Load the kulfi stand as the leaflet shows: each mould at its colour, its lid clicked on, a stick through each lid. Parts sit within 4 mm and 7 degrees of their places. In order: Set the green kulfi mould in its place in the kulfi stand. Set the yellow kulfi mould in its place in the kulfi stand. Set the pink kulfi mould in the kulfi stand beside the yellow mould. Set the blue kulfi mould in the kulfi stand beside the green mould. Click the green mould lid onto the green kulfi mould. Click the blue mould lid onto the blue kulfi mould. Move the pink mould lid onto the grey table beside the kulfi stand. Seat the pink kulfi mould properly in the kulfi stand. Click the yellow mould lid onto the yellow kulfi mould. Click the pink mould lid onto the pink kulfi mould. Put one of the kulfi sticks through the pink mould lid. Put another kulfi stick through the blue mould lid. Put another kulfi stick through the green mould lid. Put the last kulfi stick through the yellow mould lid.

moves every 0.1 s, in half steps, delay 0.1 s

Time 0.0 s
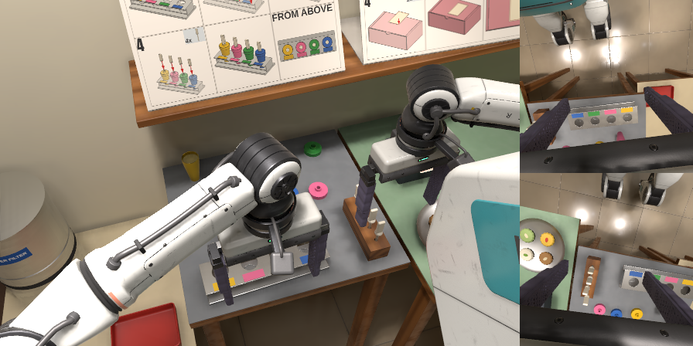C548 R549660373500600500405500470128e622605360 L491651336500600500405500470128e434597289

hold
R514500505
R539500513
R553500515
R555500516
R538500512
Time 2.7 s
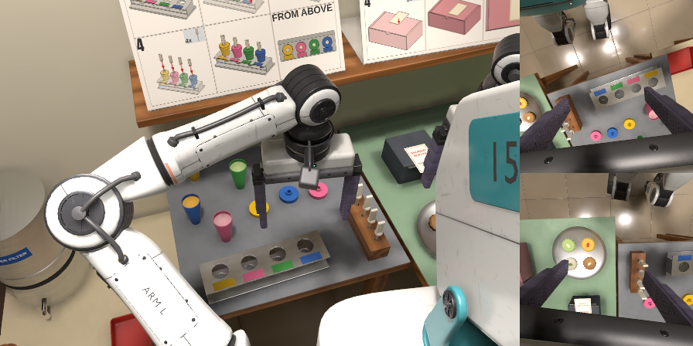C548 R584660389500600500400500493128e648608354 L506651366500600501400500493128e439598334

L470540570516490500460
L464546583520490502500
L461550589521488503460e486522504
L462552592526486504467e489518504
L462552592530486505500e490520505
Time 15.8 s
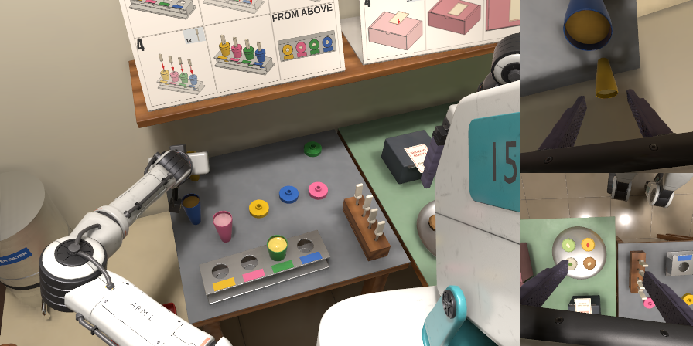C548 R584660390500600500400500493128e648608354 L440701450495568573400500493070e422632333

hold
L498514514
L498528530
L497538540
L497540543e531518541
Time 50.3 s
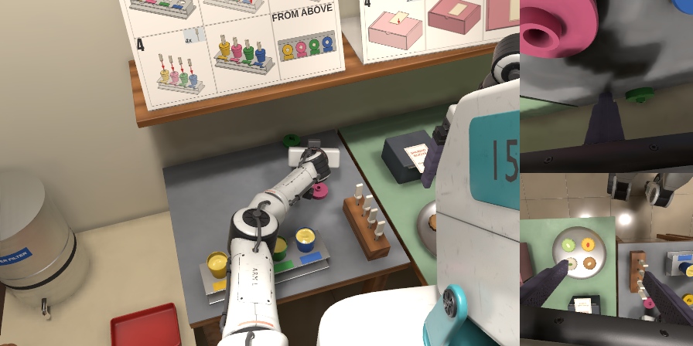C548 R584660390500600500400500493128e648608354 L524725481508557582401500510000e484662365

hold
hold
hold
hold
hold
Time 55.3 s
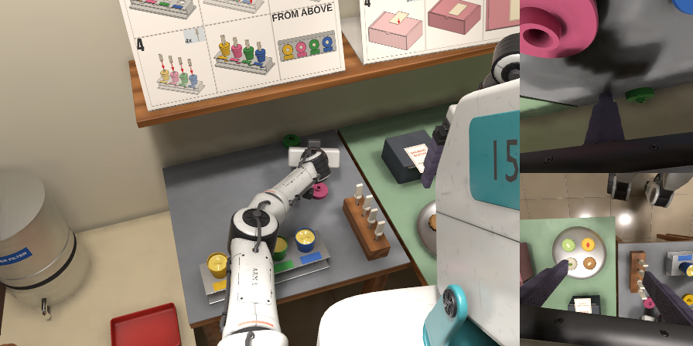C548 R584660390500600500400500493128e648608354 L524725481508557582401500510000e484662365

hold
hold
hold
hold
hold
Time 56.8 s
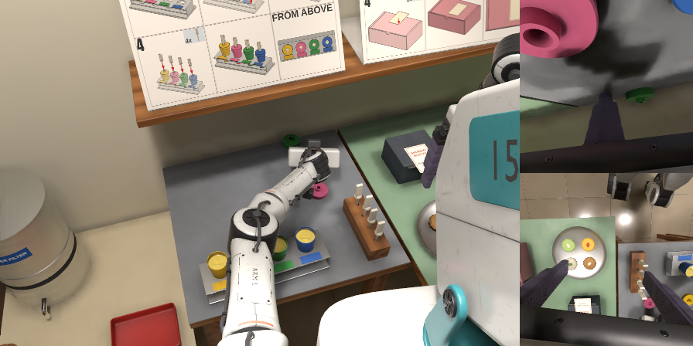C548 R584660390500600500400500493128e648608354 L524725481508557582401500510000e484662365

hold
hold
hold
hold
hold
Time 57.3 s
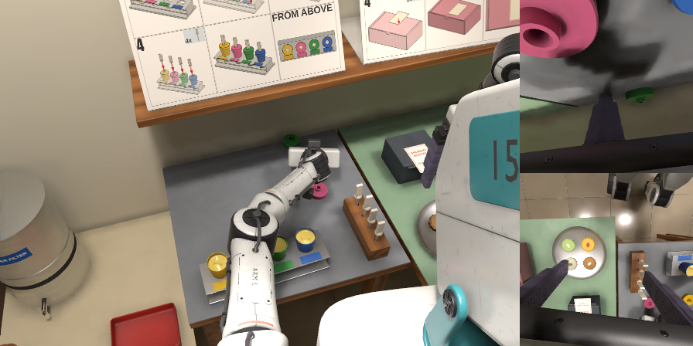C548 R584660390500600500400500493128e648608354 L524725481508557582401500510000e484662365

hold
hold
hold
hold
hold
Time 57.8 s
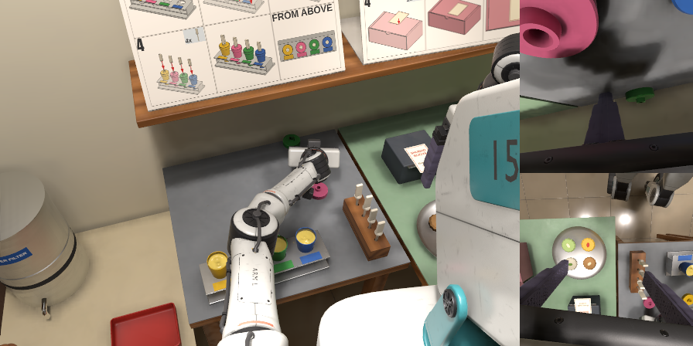C548 R584660390500600500400500493128e648608354 L524725481508557582401500510000e484662365

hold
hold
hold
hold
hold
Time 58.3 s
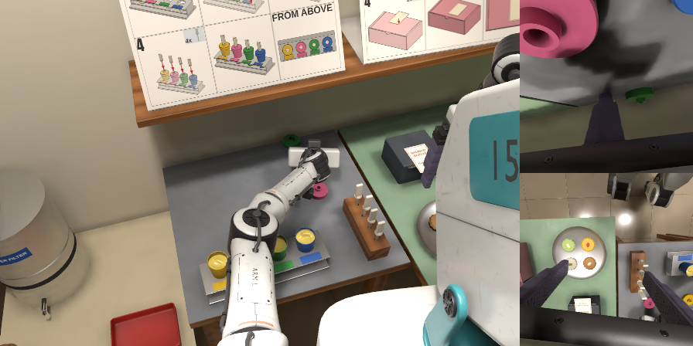C548 R584660390500600500400500493128e648608354 L524725481508557582401500510000e484662365

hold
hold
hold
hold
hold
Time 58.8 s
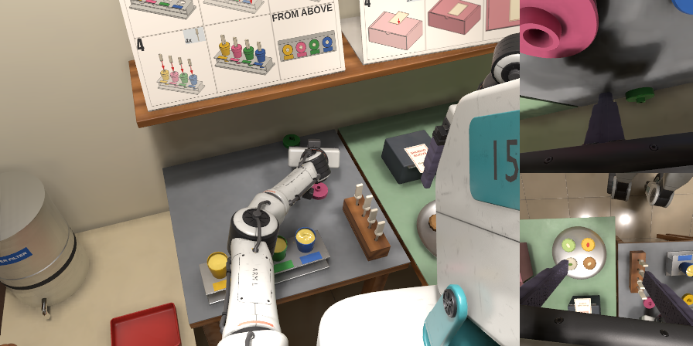C548 R584660390500600500400500493128e648608354 L524725481508557582401500510000e484662365

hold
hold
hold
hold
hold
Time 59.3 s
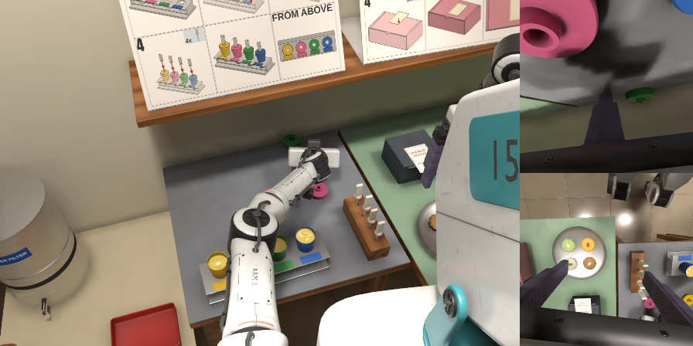C548 R584660390500600500400500493128e648608354 L524725481508557582401500510000e484662365

hold
hold
hold
hold
hold
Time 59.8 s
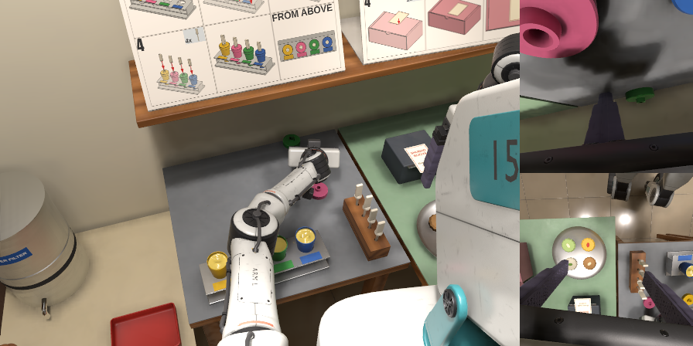C548 R584660390500600500400500493128e648608354 L524725481508557582401500510000e484662365

hold
hold
hold
hold
hold
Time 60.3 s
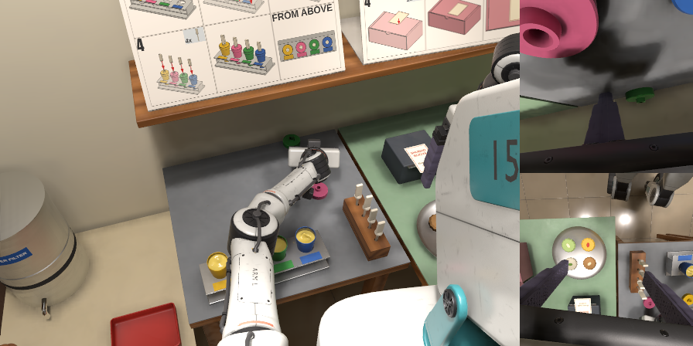C548 R584660390500600500400500493128e648608354 L524725481508557582401500510000e484662365

hold
hold
hold
hold
hold
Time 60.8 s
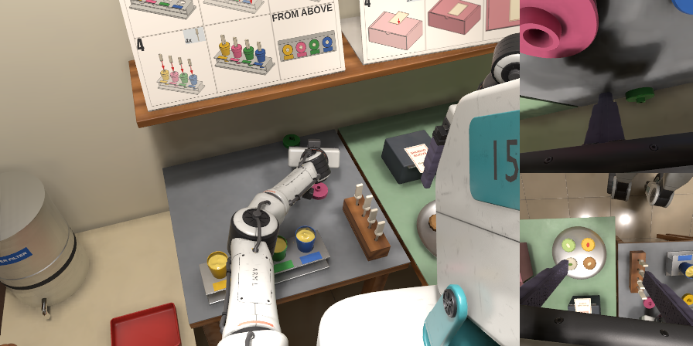C548 R584660390500600500400500493128e648608354 L524725481508557582401500510000e484662365

hold
hold
hold
hold
hold
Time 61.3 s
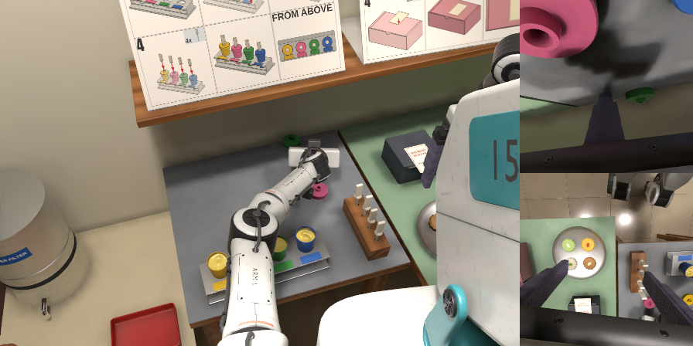C548 R584660390500600500400500493128e648608354 L524725481508557582401500510000e484662365

L499492489
L497482476
L495478472e455476503
L496482475500498500500
L492488485500492500500
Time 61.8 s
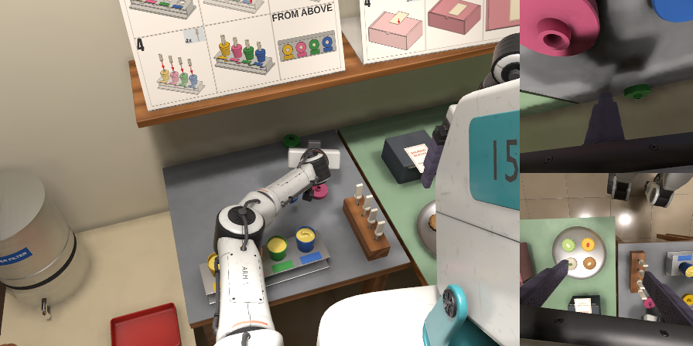C548 R584660390500600500400500493128e648608354 L524721477508557582400500510000e475658365

L486490495500486500500
L465486506500480500500
L450482512499474499540
L448484513499476499540
L458488511500482500540
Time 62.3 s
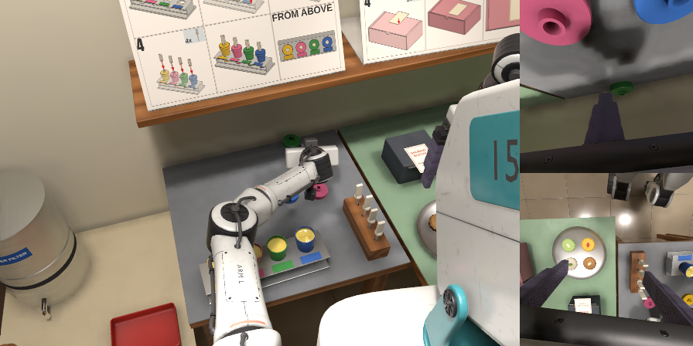C548 R584660390500600500400500493128e648608354 L515718477494557582400501492000e475657365

L476494506500490500540
L493498502499498501540
L500500500500500503540
L503500500500500500540
L501502499500500500540
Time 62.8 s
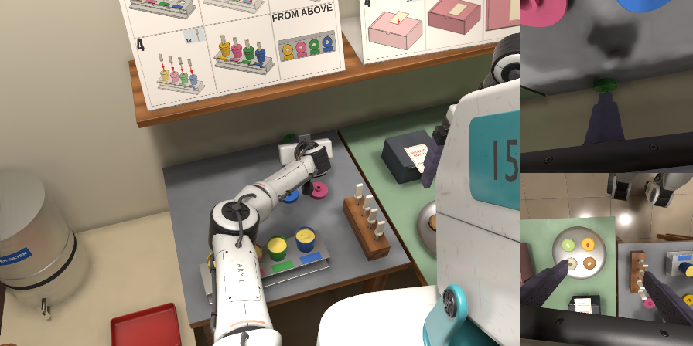C548 R584660390500600500400500493128e648608354 L511716478489557581401500486003e476657365

L500500500500500500540
L500502500500500500539
hold
L500500500
hold
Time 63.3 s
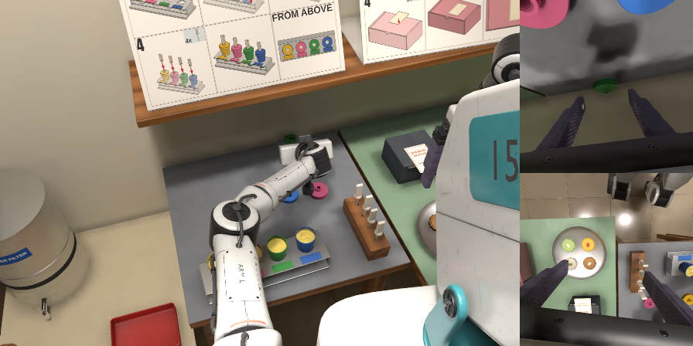C548 R584660390500600500400500493128e648608354 L511717478489557581401500486074e476657365

hold
R500504500
R500508500e500508500 L500498500e497498503
R500514500e499516499 Le495502503
R500520500e499522499 Le493508502
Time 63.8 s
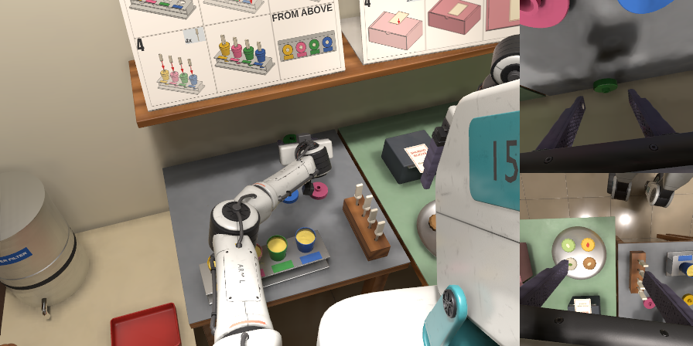C548 R584661390500600500400500493128e648610354 L511716478489557581401500486074e475657365

R500526500e500526500 Le493512502
R500532500e500530500 Le492514501
R500536500e500536500 Le492516501
R500538500e500538500 L499498501e492516501
R500538500e500540500 Le492518501
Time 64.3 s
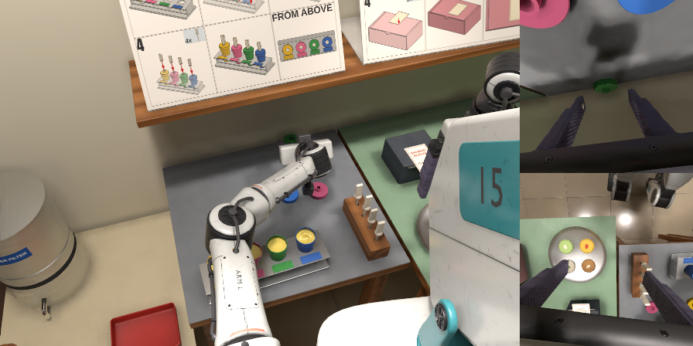C548 R584670390500600500400500493128e648619354 L511716478489557581401500486074e473661366

R500540500e500542500 Le492520501
R500542500e500542500 Le493520502
R500540500e500540500 L500500500e494520500
R500536500e500538500 Le494518500
R500534500e500534500 Le497516500
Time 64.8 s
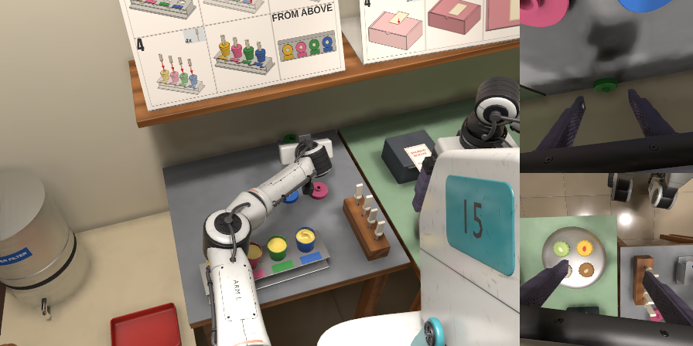C548 R584681390500600500400500493128e648630354 L511716478489557581401500486074e471666366

R500532500e500530500 Le497516500
R500526500e500526500 L500502500e497514500
R500520500e500522500 Le499510499
R500514500e500514500
R500508500
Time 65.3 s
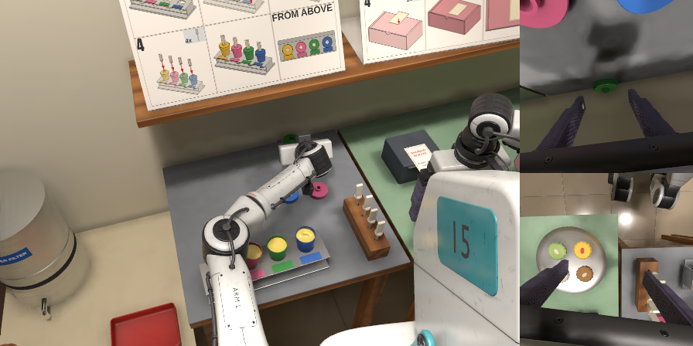C548 R584688390500600500400500493128e648637354 L511716478489557581401500486074e470670366

hold
hold
hold
hold
hold
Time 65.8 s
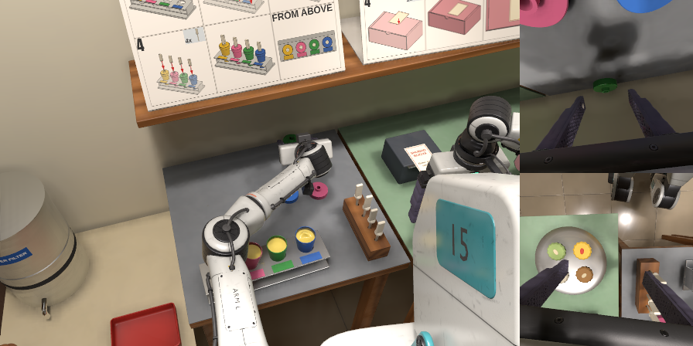C548 R584688390500600500400500493128e648637354 L511716478489557581401500486074e470670366

hold
L499518523
L497534543
L497538548
L496530544
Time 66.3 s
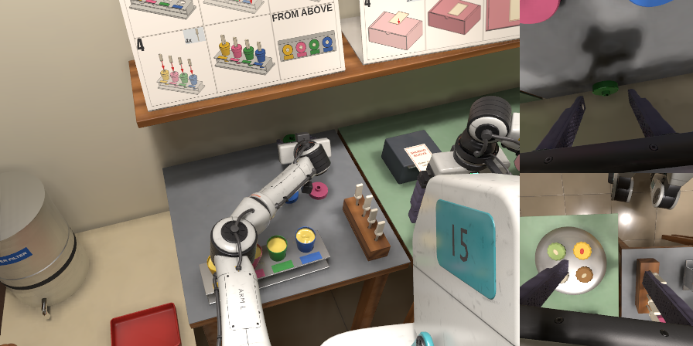C548 R584689390500600500400500493128e648637354 L510721484489558581401500486074e479674367

L496522531
L497514519
L499504510
hold
hold
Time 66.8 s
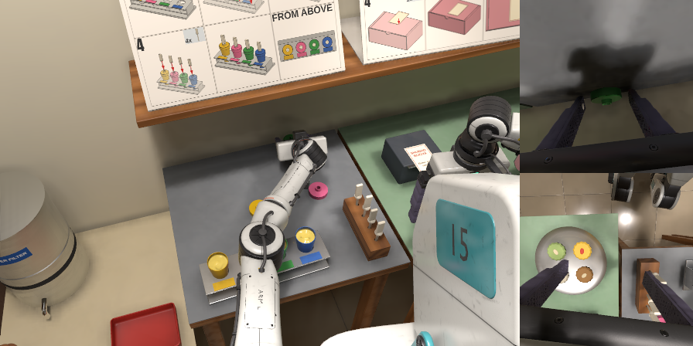C548 R584688390500600500400500493128e648637354 L510725490489557581401500486074e487677367

L497500500500500500460
L497500500500500500460
L500500500500500500460
hold
L500500500500500500460
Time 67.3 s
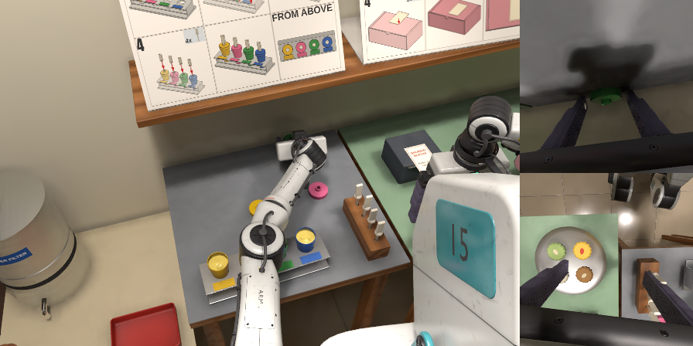C548 R584688390500600500400500493128e648637354 L510725490489557581401500486051e487677367

L500500500500500500490
L500500500500500500490
L500500500500500500490
hold
hold
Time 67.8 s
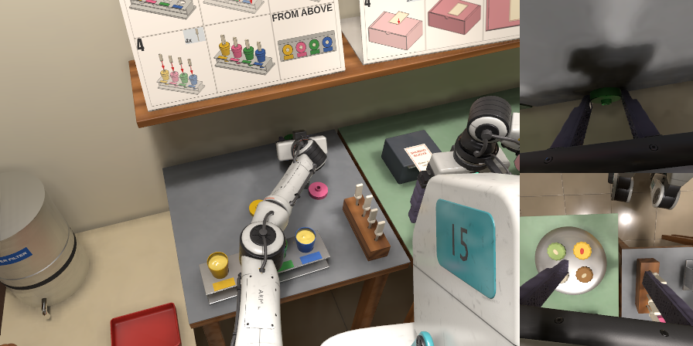C548 R584688390500600500400500493128e648637354 L510725490489557581401500486051e487677367

hold
hold
hold
hold
hold
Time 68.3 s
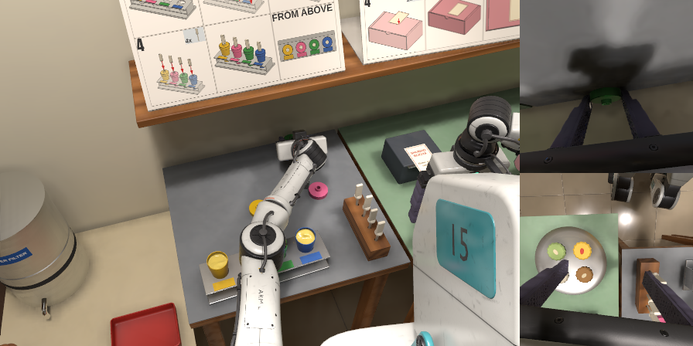C548 R584688390500600500400500493128e648637354 L510725490489557581401500486051e487677367

hold
hold
hold
hold
hold
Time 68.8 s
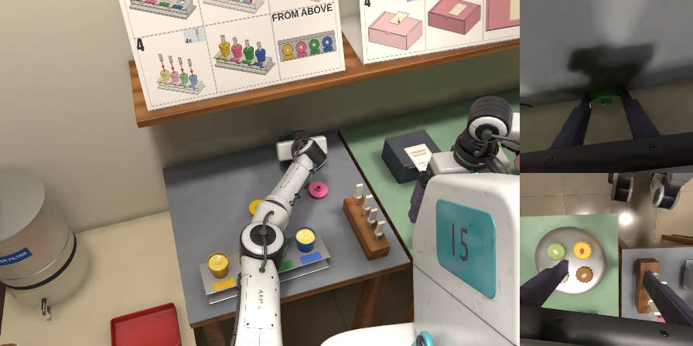C548 R584688390500600500400500493128e648637354 L510725490489557581401500486051e487677367

L500488500500502500500
L501474499500504500500
L502470494499510499500
L503474487499516499500
L502470470497524500500
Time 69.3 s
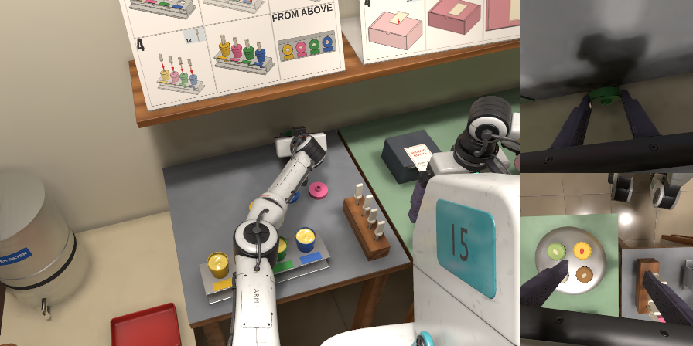C548 R584688390500600500400500493128e648637354 L510720489493558581400500492051e479674367

L504466453497530500500e398470485
L503462436496534499500
L502464422493534499500
L499462414492534501500
L494464410493536502500
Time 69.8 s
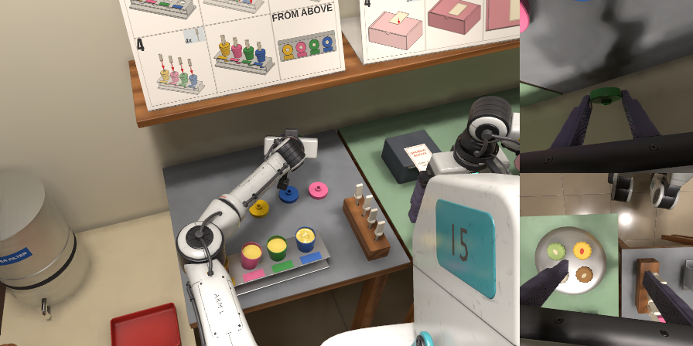C548 R584688390500600500400500493128e648637354 L511711473516560578402500520051e452667360

L493466406493536502500e418480451
L490466403492536503500e426480448
L486470402492536503500e433486446
L483474402492536503500e437488442
L483478402492536503500
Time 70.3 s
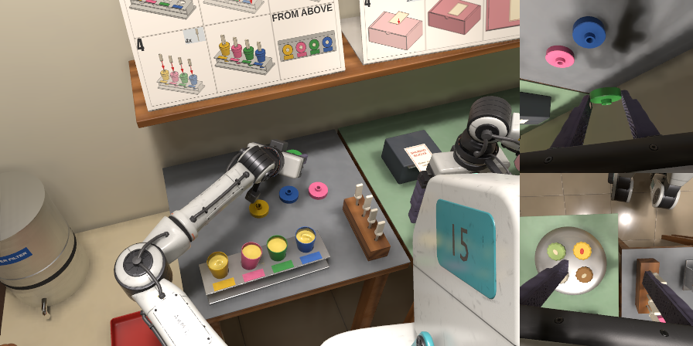C548 R584689390500600500400500493128e648637354 L507702447538565566414499551051e431663345

L483482405493536502500
L482488406495536503500
L482490406495536503500
L483492408495536503500
L485496409495536503500
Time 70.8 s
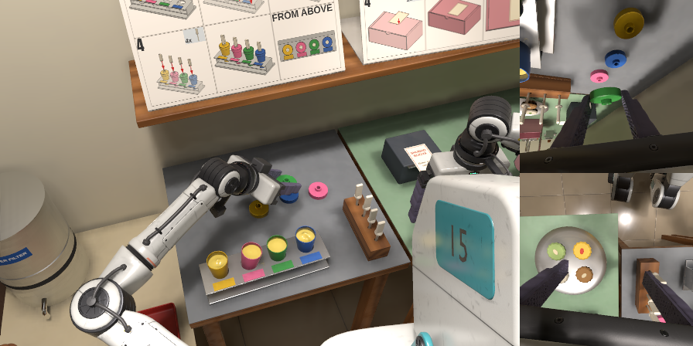C548 R584688390500600500400500493128e648637354 L502697421554569547435499576051e419665330

L486498410496536504500e478500459
L485498412497536503500
L485498412497536503500
L486502416496534502500
L490502430496530502500
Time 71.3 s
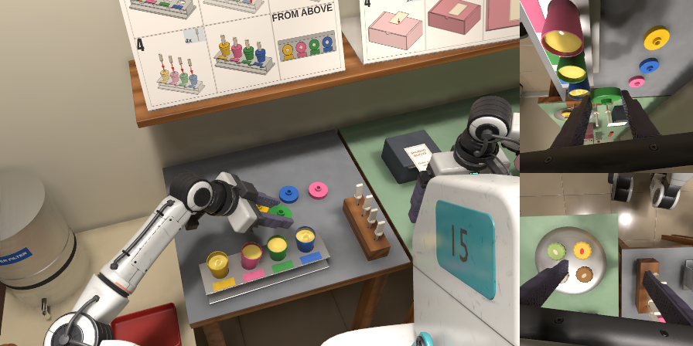C548 R584688390500600500400500493128e648637354 L498696397564572526463499593051e413667318

L493500448499522501500
L495500472499512501500
hold
hold
hold
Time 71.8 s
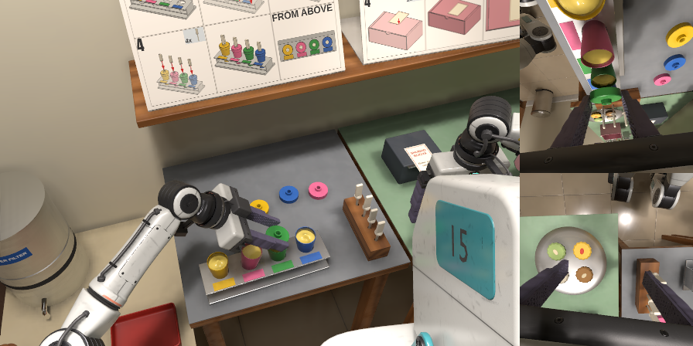C548 R584689390500600500400500493128e648637354 L497697387566573517475500597051e413667315

hold
hold
hold
hold
hold
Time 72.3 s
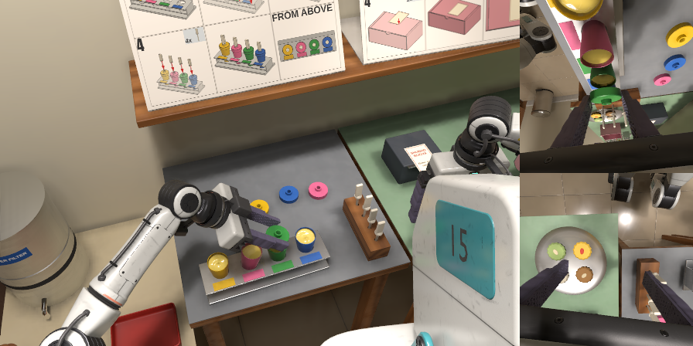C548 R584688390500600500400500493128e648637354 L497697387566573517475500597051e413667316

hold
hold
hold
hold
hold
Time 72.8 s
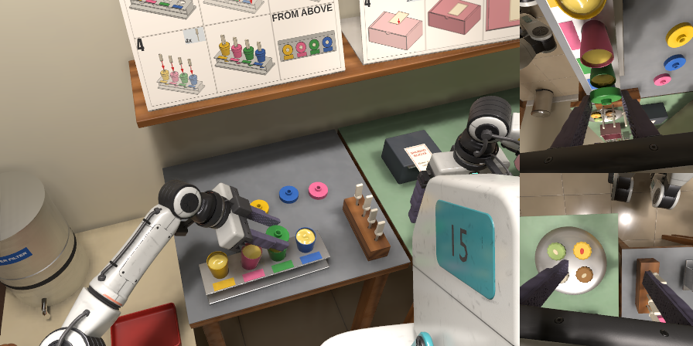C548 R584688390500600500400500493128e648637354 L497697387566573517475500597051e413667316

L503510500
L507520498
L506522500
L501518501
L500512500
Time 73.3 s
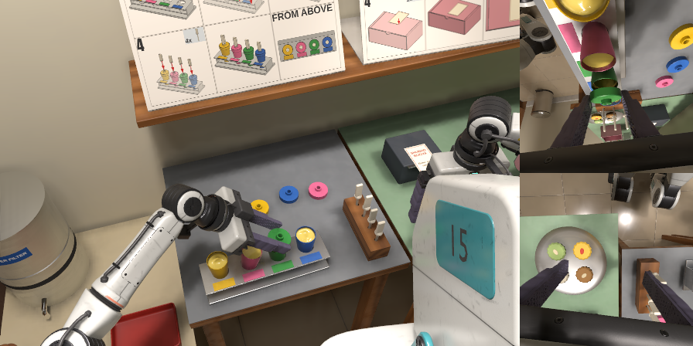C548 R584688390500600500400500493128e648637354 L498700387566573517475500597051e412668315

L499506499
L496502499
L493500499
L493500499
L493500499
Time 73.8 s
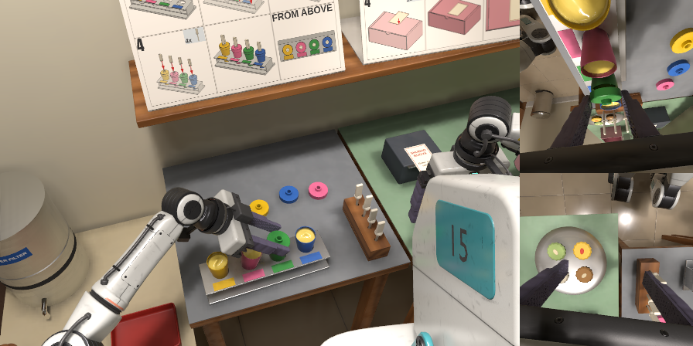C548 R584688390500600500400500493128e648637354 L497702387566573517475500597051e412669314

L494502498501500496500
L496506499502500491500
L497506500505500486500
L500504500506500481500
L503504500506500478500
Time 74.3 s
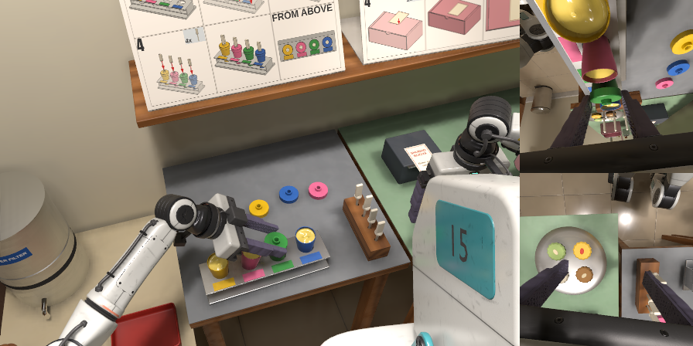C548 R584689390500600500400500493128e648637354 L496703387572567518475500597051e411671309

L501504501504500480500
L500502500503500487500
L500500500501500496500
hold
hold
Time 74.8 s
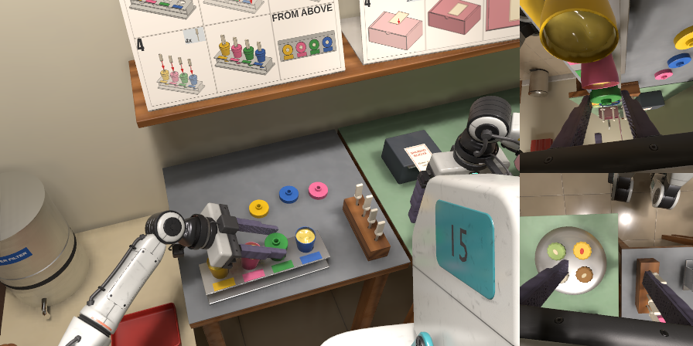C548 R584688390500600500400500493128e648637354 L496703387579557520476500597051e410672306

L500508500
L500518500
L500522500
L499528499
hold
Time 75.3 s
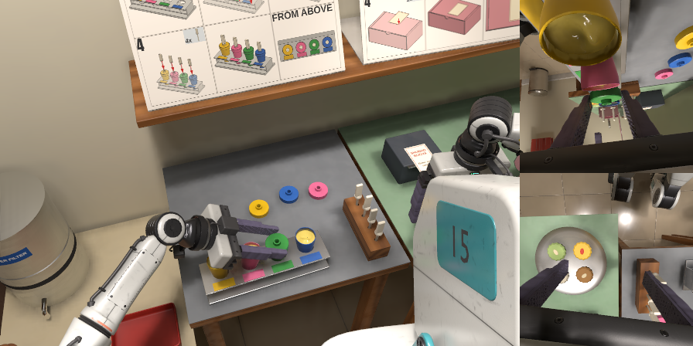C548 R584688389500600500400500493128e648637354 L496704387580556521476499597052e410672306

L499520499
L499508499
L499494499
L500480500
L500468500e499488504
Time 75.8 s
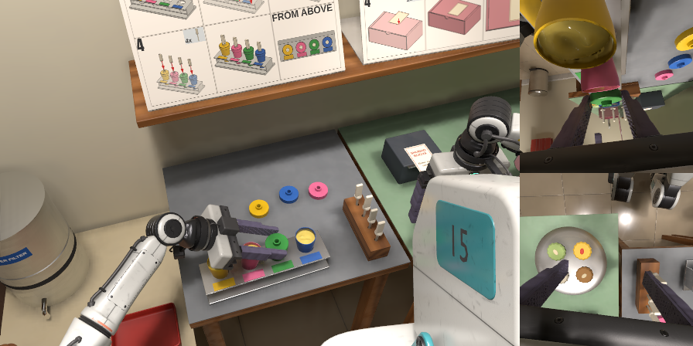C548 R584689390500600500400500493128e648637354 L496704387580557520475500597051e410672306

L500478500e500488503
hold
hold
hold
hold
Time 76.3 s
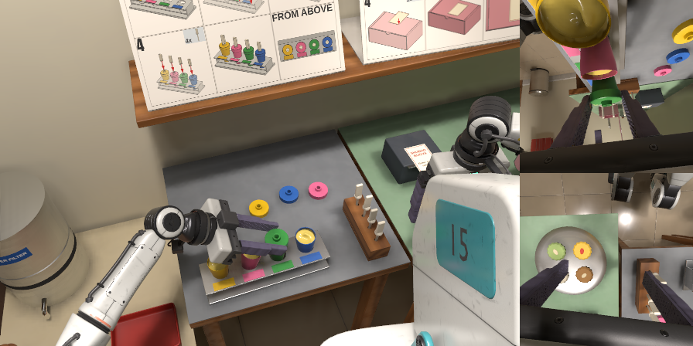C548 R584688390500600500400500493128e648637354 L496700387579557520476500597051e410671306

hold
hold
hold
hold
L499512501501500499500
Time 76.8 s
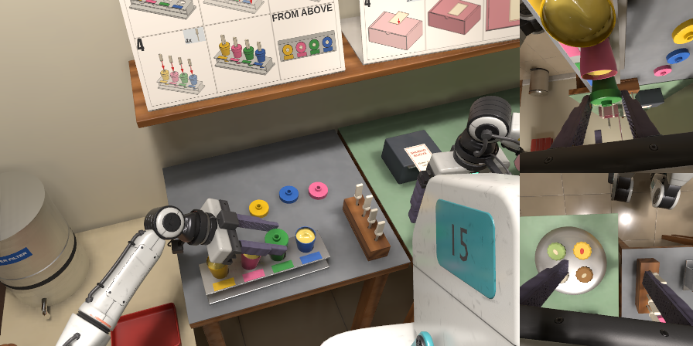C548 R584688390500600500400500493128e648637354 L496700387579557520476500597051e410671306

L499524501
L499522501
L500512500
L500506500
L500504500500500500510
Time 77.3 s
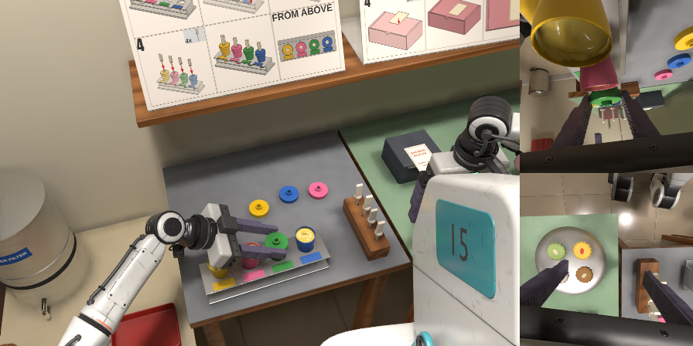C548 R584688390500600500400500493128e648637354 L496704387580557520476499597051e410672306

L500502500500500500508
hold
hold
hold
hold
